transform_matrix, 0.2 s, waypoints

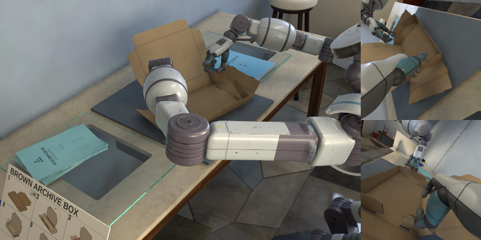R 840 -174 110, 9 30 -95, 25 92 31, 23, tips 24 28 133, 25 89 135, 9 55 93. L 836 195 107, 38 24 -89, 6 96 29, 0, tips 84 -118 99, 33 -101 130, 7 -105 137. Base. Camera -128 1264 1102, 51 -63 -59, -79 -61 -4
right matrix: -0.965 0.246 0.086 0.840 0.261 0.919 0.295 -0.174 -0.006 0.307 -0.952 0.110; gripper: 0.023; thumb: 0.024 0.028 0.133; index: 0.025 0.089 0.135; middle: 0.009 0.055 0.093
left matrix: -0.922 0.056 0.384 0.836 0.159 0.957 0.243 0.195 -0.354 0.285 -0.891 0.107; gripper: 0.000; thumb: 0.084 -0.118 0.099; index: 0.033 -0.101 0.130; middle: 0.007 -0.105 0.137
base: 0.000 0.000 0.000

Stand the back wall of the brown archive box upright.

right matrix: -0.965 0.244 0.094 0.825 0.261 0.911 0.319 -0.170 -0.008 0.332 -0.943 0.094; gripper: 0.024; thumb: 0.025 0.028 0.134; index: 0.024 0.089 0.136; middle: 0.009 0.055 0.094
left matrix: -0.921 0.060 0.385 0.836 0.168 0.952 0.254 0.196 -0.351 0.299 -0.887 0.103; thumb: 0.084 -0.118 0.098; index: 0.034 -0.101 0.131
